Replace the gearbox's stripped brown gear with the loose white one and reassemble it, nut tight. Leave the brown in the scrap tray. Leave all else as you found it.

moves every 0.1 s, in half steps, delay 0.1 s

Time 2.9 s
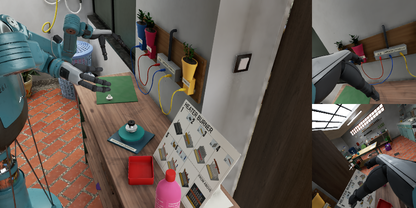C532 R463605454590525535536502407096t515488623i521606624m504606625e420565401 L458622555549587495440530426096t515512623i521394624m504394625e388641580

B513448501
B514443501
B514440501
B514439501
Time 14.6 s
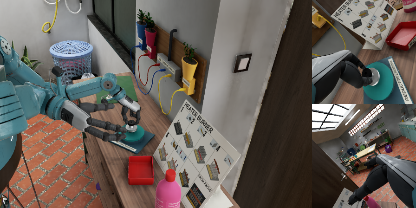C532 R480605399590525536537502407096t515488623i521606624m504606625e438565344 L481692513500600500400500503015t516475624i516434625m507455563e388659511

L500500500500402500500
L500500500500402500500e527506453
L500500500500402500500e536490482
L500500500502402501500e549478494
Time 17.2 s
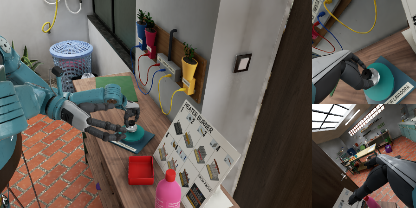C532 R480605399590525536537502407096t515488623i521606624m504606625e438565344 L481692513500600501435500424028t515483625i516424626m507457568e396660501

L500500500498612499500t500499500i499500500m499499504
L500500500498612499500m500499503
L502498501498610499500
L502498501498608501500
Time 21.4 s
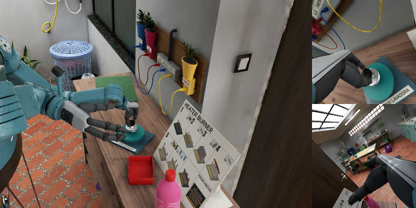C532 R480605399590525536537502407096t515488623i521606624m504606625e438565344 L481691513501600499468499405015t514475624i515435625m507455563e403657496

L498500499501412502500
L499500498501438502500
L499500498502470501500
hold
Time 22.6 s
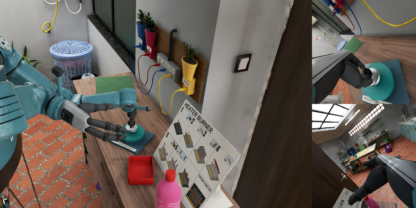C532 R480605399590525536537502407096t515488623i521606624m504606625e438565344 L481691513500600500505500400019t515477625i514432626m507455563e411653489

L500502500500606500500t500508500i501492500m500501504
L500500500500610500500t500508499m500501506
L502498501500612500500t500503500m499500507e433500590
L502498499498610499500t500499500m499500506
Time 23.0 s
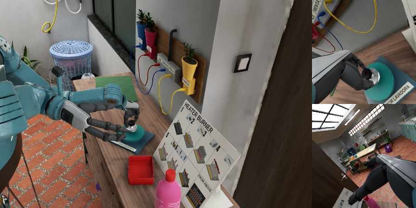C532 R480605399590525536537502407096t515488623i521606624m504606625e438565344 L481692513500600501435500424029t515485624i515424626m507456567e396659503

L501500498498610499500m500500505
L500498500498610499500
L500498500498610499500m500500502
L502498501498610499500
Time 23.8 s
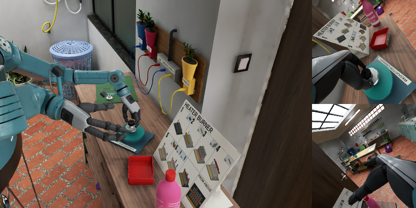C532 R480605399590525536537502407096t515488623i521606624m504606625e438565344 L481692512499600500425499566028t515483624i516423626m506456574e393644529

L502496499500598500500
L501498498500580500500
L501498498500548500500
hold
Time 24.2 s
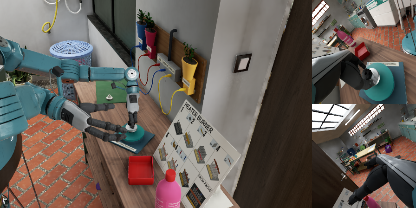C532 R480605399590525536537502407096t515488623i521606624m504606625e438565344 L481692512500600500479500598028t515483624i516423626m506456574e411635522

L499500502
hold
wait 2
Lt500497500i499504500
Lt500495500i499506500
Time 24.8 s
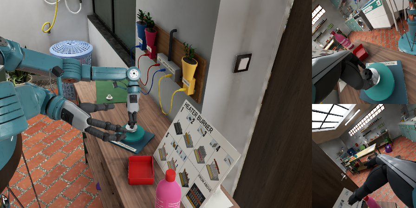C532 R480605399590525536537502407096t515488623i521606624m504606625e438565344 L481691512500600500483500598028t515483624i516423626m506456574e414633521

Lt500495500i500507500
Lt500495500i500507500
Lt500496500i500507500
Lt500496500i500507500
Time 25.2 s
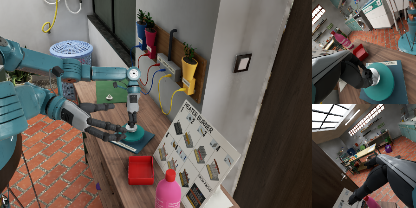C532 R480605399590525536537502407096t515488623i521606624m504606625e438565344 L481691512500600500483500598019t515478625i515431626m506456574e414633521

Lt500499500i500504499
Lt501491498i502511497m500500499
Lt502483495i503518494m500500497
Lt502478493i503522492
L500500500500496500500t502479494m500500497
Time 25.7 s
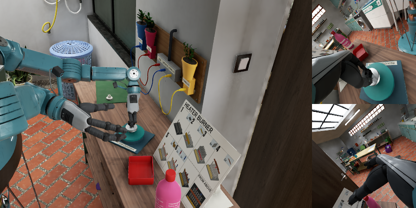C532 R480605399590525536537502407096t515488623i521606624m504606625e438565344 L481692512500600500483500598015t515476624i515435626m506456572e414633521

L500500500500474500500m500500497
L500500500500446500500m500500497
L499500502501420498500m500500497
L499500502501402498500
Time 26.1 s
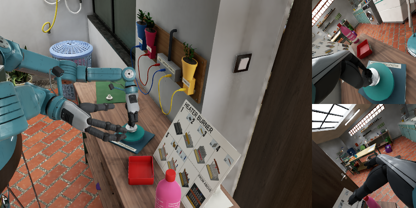C532 R480605399590525536537502407096t515488623i521606624m504606625e438565344 L481692512499600500458499591015t515476624i515435625m506456568e407637524

L499500502498394499500m500500497
L499500502498394499500e431532511
L499500502500394500500m500500497
L499500502501392498500
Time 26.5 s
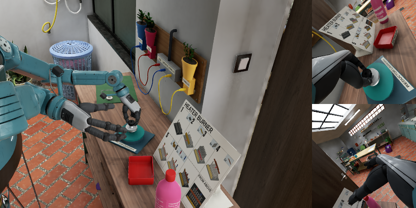C532 R480605399590525536537502407096t515488623i521606624m504606625e438565344 L481692512499600500408499538015t515475624i515435625m506456565e390644530

L499500502501392498500
L499500502500392500500m500499499
L499500502500392500500
L499500502502392501500
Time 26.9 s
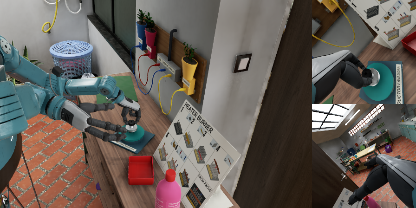C532 R480605399590525536537502407096t515488623i521606624m504606625e438565344 L481692513500600499407500463015t515475624i515435625m506455563e387653522

L498500501502392501500
L498500499502392501500
L498500499501392502500
L498500499501396502500
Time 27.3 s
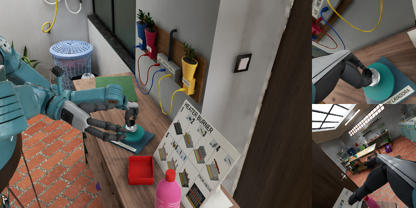C532 R480605399590525536537502407096t515488623i521606624m504606625e438565344 L481692513501600499459500409016t515476624i515435625m506455563e397658504

L498500499501406502500
L499498498502424501500
L499498498502456501500
L501500498500484500500
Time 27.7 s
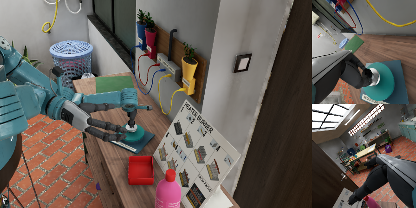C532 R480605399590525536537502407096t515488623i521606624m504606625e438565344 L481691513500600500520500402016t515476624i515435625m506455563e412652490

hold
L501500498500500500500
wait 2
L500500500500502500500t501489498i502511497
L500500500500506500500t500501500i500501500
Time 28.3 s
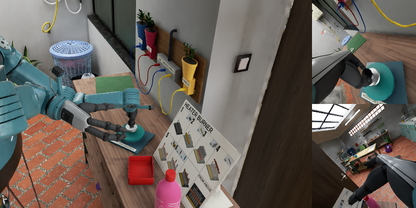C532 R480605399590525536537502407096t515488623i521606624m504606625e438565344 L481691513500600500523500403016t515476624i515435625m506455563e414651489

L500500500500518500500i500499500
L500500500500532500500t500502500i500499500
L502500501500562500500t500502500i500499500e452530543
L502500501500592500500t499503500i500498500
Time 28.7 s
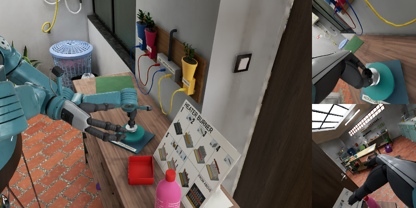C532 R480605399590525536537502407096t515488623i521606624m504606625e438565344 L481691513500600500511500401019t516478624i515432626m506455563e411653491

L500500500500606500500t500507500i501491500m500501504
L500500500500608500500i501490499m500500506
L501500498498610499500t500503500i501494500m500500506e432496588
L502500499498610499500t500499500i500499500m500500506
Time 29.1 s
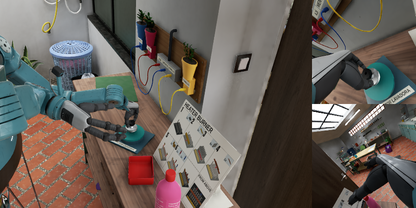C532 R480605399590525536537502407096t515488623i521606624m504606625e438565344 L481691513500600501443500418028t515483624i515425626m506456566e396659505

L502500501498610499500m500501505
L500500500498608499500m500501504
L500498500498608499500
L501498502498608499500
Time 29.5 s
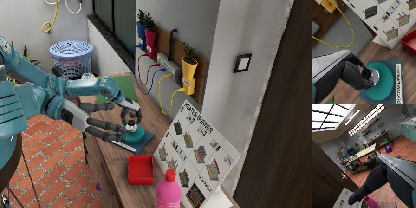C532 R480605399590525536537502407096t515488623i521606624m504606625e438565344 L481692512499600501401499483028t515483624i515423626m506456573e387653522

L503498503498606499500
L503498503498604499500
L501498502498606499500
L500498500498608499500
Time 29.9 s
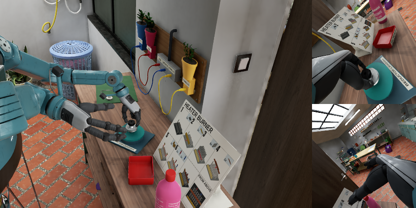C532 R480605399590525536537502407096t515488623i521606624m504606625e438565344 L481692512499600501417499556027t515483624i515423626m506457574e392643530

L501498498498598499500
L501498498498582499500
L501498498500550500500
L500498500500520500500
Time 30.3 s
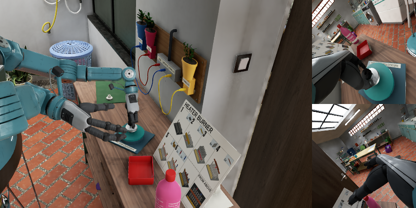C532 R480605399590525536537502407096t515488623i521606624m504606625e438565344 L481692512500600499472501596027t515483624i515423626m506457574e410635523

L498500501502504501500
hold
hold
Lt500495500i500505500
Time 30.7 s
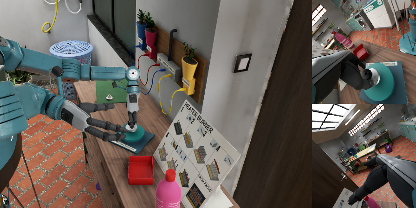C532 R480605399590525536537502407096t515488623i521606624m504606625e438565344 L481691512500600500481500598027t515483624i515423626m506457574e412633522

hold
Li500505500
Lt500496500i500506500
Lt500496500i500506500
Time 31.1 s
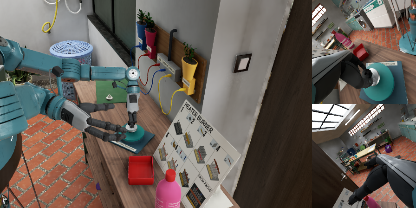C532 R480605399590525536537502407096t515488623i521606624m504606625e438565344 L481691512500600500481500598021t516478624i515428626m506457574e412633522

Lt500499500i500506500
Lt500501500i500506500
Lt500493498i501507498m500500499
Lt501484496i502514495m500500497
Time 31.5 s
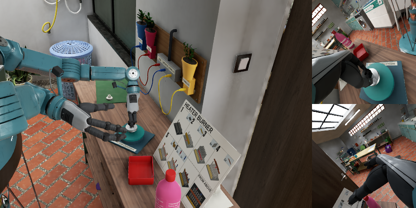C532 R480605399590525536537502407096t515488623i521606624m504606625e438565344 L481691512500600500481500598018t516478625i515433626m506457574e412633522

Lt502477494i503520493
L502500501500488500500m500500497
L502500501500462500500m500500497
L501500502500434500500m500500497
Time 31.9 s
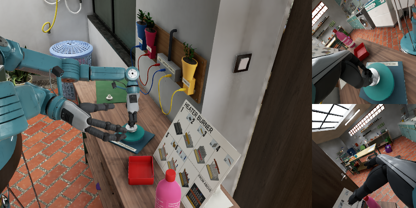C532 R480605399590525536537502407096t515488623i521606624m504606625e438565344 L481691512500600500474500597015t516476624i516435625m507456570e412634522

L501500502500412500500t501479494m500500497
L501500502500400500500
L499500502501396498500m500500497
L499500502499394498500e438532507
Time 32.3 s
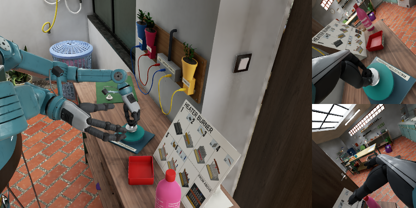C532 R480605399590525536537502407096t515488623i521606624m504606625e438565344 L481691512499600501422499562015t516475624i516434625m507456567e396641530

L502500501499394498500i503520493m500500497
L502500501498394499500
L501500502500394500500
L501500502500392500500m500499499
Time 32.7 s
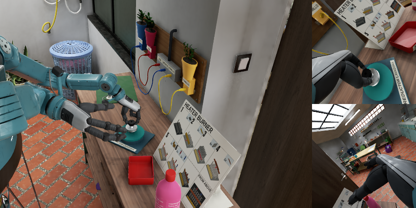C532 R480605399590525536537502407096t515488623i521606624m504606625e438565344 L481691512500600500400500492015t515475624i516434625m507456564e387648528

L499500502500392500500
L499500502500392500500
L499500502501394502500
L499500502501394502500
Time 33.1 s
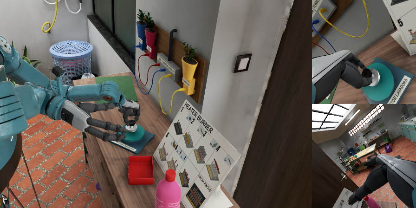C532 R480605399590525536537502407096t515488623i521606624m504606625e438565344 L481691513501600499434500425015t515475624i516435625m507455563e392657513

L499500502501394502500
L498500499502400501500t504479494
L498500499502412501500
L498500499502436501500
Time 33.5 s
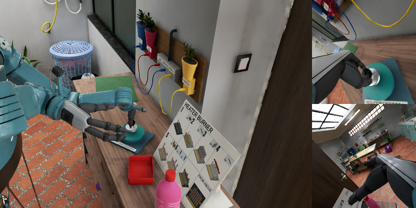C532 R480605399590525536537502407096t515488623i521606624m504606625e438565344 L481691513500600500501500400015t515475624i516435625m507455563e407655495

L500500500502468501500
hold
L500500500
hold
Lt502483496i501516495
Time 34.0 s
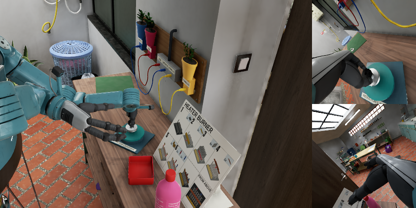C532 R480605399590525536537502407096t515488623i521606624m504606625e438565344 L481691513500600501523501403015t516476624i516435625m507455563e414651490

Lt500493499i500506499
L500500500500504500500t500501500i501500500
L500500500500516500500t500501500i501499500
L500500500500530500500t500502500i501499500e477516525
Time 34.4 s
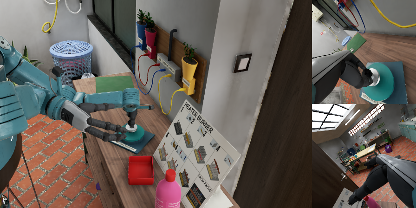C532 R480605399590525536537502407096t515488623i521606624m504606625e438565344 L481691513500600501522501402017t516477624i516434626m507455563e413651490

L502500501500560500500t500502500i500498500
L502502501500590500500t499505500i500494500m500500501
L500500500500606500500t499506500i499492500m500501505
L500500500500610500500t499504500m500500506
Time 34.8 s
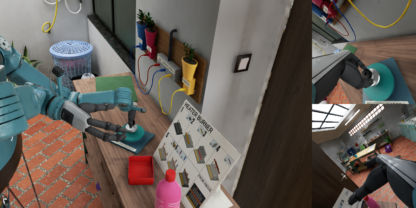C532 R480605399590525536537502407096t515488623i521606624m504606625e438565344 L481691513500600501481501402022t516480624i516430626m507455563e405656498

L502500501498610499500t499501500m500500506e433494590
L502500499498610499500m500500506
L501500498498610499500t500499500
L500500500498610499500m500500503
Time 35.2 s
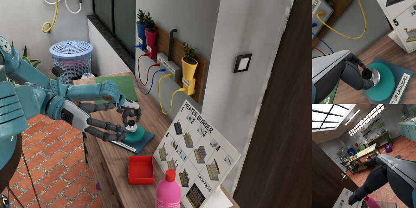C532 R480605399590525536537502407096t515488623i521606624m504606625e438565344 L481691513500600501417500445028t515483624i515424626m507456571e390656516

L500498500498608499500
L501496502498604499500
L502496501498602499500
L503498503498600499500
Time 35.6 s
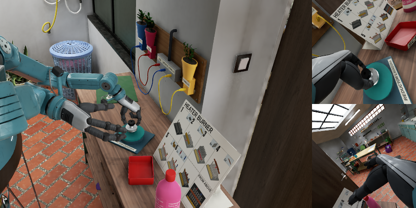C532 R480605399590525536537502407096t515488623i521606624m504606625e438565344 L481692512499600501402499520027t515482624i515424626m507456574e387646530

L501498502498602499500
L502498501498606499500
L501498498498602499500
L501498498500590500500
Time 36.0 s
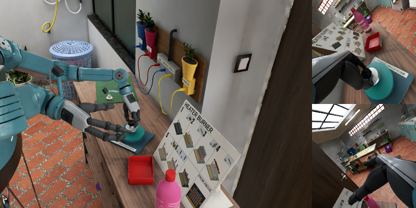C532 R480605399590525536537502407096t515488623i521606624m504606625e438565344 L481692512500600500441500581027t515482624i515424626m507456574e399639529

L501498498500562500500
L500500500500528500500
hold
hold
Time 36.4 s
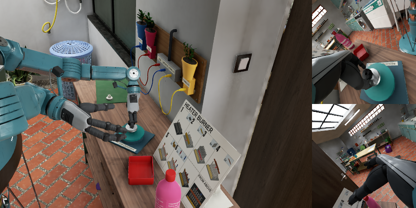C532 R480605399590525536537502407096t515488623i521606624m504606625e438565344 L481691512500600499483501598027t515482624i515424626m507456574e413632522

L500500500
hold
hold
hold
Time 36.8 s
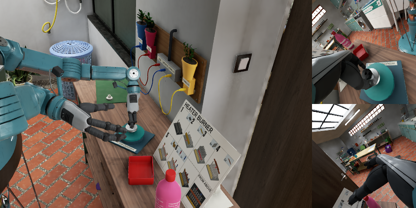C532 R480605399590525536537502407096t515488623i521606624m504606625e438565344 L481691512500600499482500598027t515482624i515424626m507456574e413632522

Lt500499500i500501500
Lt500495500i500506500
hold
Lt500495500i500506500
Lt500496500i500506500
Lt500496500i500506500
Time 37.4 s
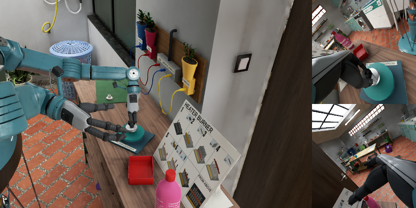C532 R480605399590525536537502407096t515488623i521606624m504606625e438565344 L481691512500600500482500598020t515478624i515430626m507456574e413632522

Lt500501500i500506500
Lt500495499i500506498
Lt501486497i502513496m500500497
Lt502478494i503520493
Li503520493m500500497
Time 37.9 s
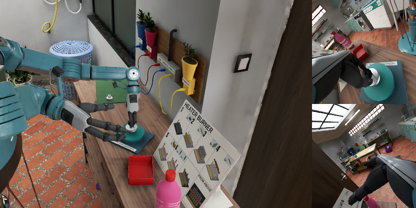C532 R480605399590525536537502407096t515488623i521606624m504606625e438565344 L481691512500600500482500598016t515476624i515434626m507456573e413632522

L500500500500484500500t502478494i503521493m500500497
L502500501500458500500m500500497
L501500502500430500500m500500497
L501500502500408500500m500500497
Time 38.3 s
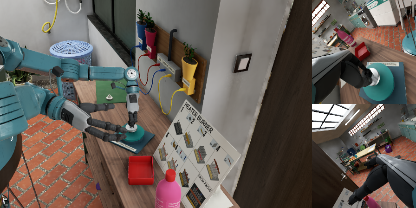C532 R480605399590525536537502407096t515488623i521606624m504606625e438565344 L481691512500600500469500595015t515475624i515434625m507456569e409635524

L501500502500398500500
L500500500501398498500m500500497
L500500500499398498500e441532503
L499500502498398499500m500500497
